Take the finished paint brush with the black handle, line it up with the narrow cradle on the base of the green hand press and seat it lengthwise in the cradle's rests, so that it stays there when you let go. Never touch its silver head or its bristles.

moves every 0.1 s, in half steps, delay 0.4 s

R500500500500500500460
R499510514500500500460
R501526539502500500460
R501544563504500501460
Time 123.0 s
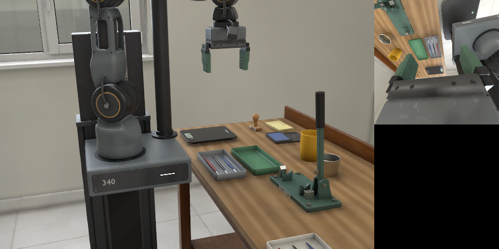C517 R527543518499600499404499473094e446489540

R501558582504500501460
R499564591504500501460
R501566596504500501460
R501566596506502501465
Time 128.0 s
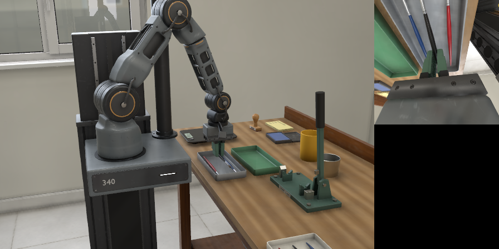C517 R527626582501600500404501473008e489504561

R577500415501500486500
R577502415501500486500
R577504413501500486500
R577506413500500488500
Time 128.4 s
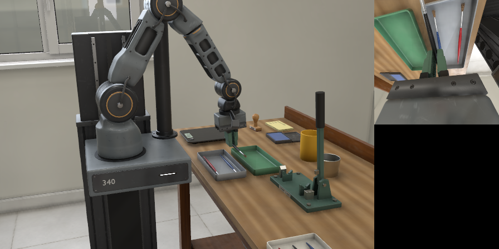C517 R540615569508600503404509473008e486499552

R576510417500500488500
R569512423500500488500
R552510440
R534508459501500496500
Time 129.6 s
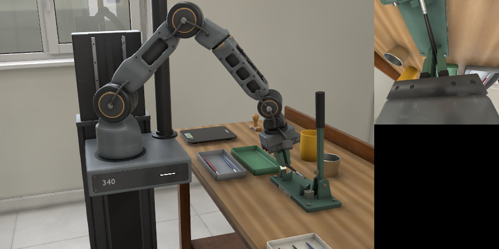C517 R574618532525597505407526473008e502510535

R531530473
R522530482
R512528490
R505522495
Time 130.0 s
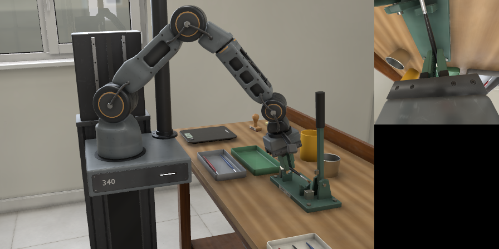C517 R577621530525597505407526473008e504513534

R500516498
R498512500
R500508502
hold
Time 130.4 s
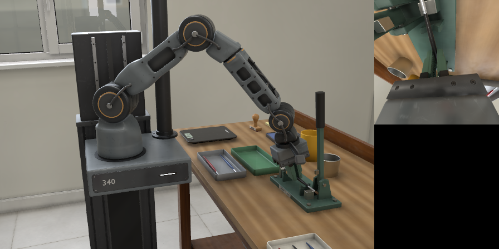C517 R581627526525597505407526474008e510519532

R500502500500500500500
hold
hold
R500502500500500500513
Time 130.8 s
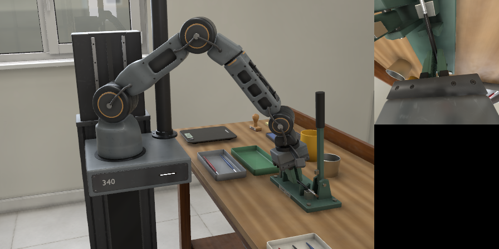C517 R581629526526597505407526474008e511520531

hold
hold
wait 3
R496488499500500500540
R492468499500500500540
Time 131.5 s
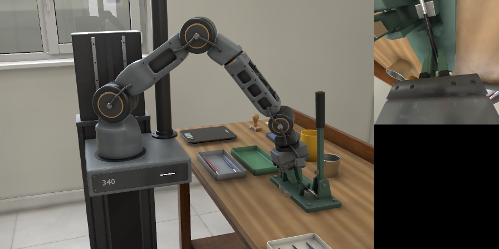C517 R581629526526597505407526474014e511520531

R486446499500500500540
R482430499500500500540
R478422496500500500533
R478418496
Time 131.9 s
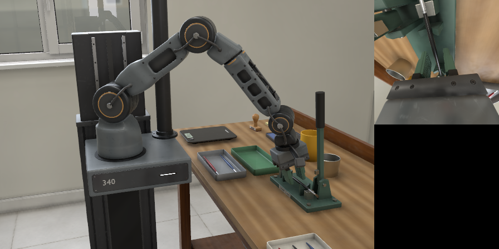C517 R581627526526597505407526474034e510520531

R480426496
R484440499
R490462498
R496482499
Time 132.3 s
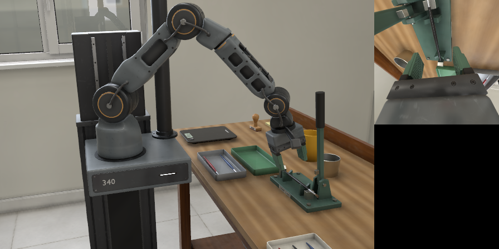C517 R577613525526596505407526474070e502511532

hold
hold
hold
hold
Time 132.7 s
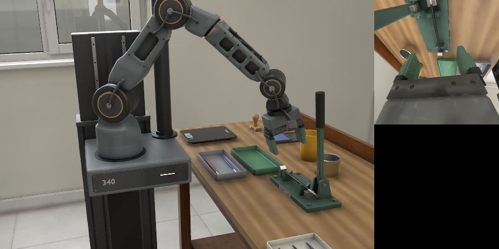C517 R574601525526596504407526474080e494504533

hold
hold
hold
hold
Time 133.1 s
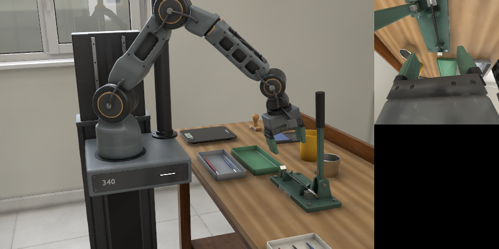C517 R574601525526596504407526474080e494504533

hold
hold
hold
hold
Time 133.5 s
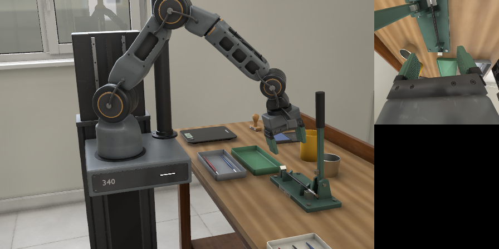C517 R574601525526596505407526474080e494504533

done
